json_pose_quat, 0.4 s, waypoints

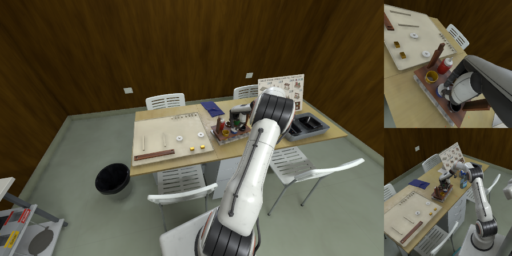R 575 -437 108, -5 6 -100, 95 32 -3, 2, tips 21 47 177, 23 76 178, 9 64 89, -15 61 79, -31 59 72. Base. Head -24 43. Camera 16 122 794, 66 -29 -69, -40 -91 0
{"arm": {"position": [0.575, -0.437, 0.108], "rotation": [0.039, -0.581, -0.813, -0.008], "gripper": 0.002, "thumb": [0.021, 0.047, 0.177], "index": [0.023, 0.076, 0.178], "middle": [0.009, 0.064, 0.089], "ring": [-0.015, 0.061, 0.079], "little": [-0.031, 0.059, 0.072]}, "base": [0.000, 0.000, 0.000], "head": [-0.417, 0.759]}

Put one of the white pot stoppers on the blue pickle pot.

{"arm": {"position": [0.575, -0.437, 0.120], "rotation": [0.042, -0.580, -0.813, -0.005], "gripper": 0.000, "thumb": [0.023, 0.067, 0.171], "index": [0.026, 0.061, 0.172], "ring": [-0.014, 0.061, 0.079], "little": [-0.030, 0.059, 0.073]}, "head": [-0.418, 0.759]}
